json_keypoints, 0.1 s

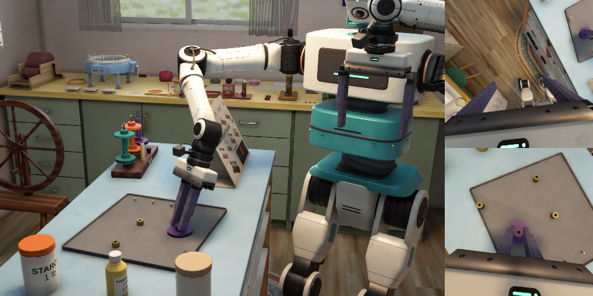R 548 -281 784, 36 -10 -93, -28 -96 0, 26. L 410 161 1101, 0 0 -100, 0 -100 0, 128. Base. Camera 1489 536 1419, -77 -55 -32, -59 81 1
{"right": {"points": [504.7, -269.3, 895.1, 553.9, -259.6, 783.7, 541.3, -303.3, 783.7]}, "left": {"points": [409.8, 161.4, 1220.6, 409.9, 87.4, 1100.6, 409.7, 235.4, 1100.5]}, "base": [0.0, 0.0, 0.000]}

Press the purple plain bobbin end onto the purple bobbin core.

{"right": {"points": [503.9, -268.8, 904.1, 549.6, -271.3, 792.7, 544.1, -290.5, 792.7]}, "left": {"points": [409.7, 161.3, 1220.8, 409.7, 87.2, 1100.8, 409.5, 235.2, 1100.8]}, "base": [-0.1, 0.0, 0.000]}
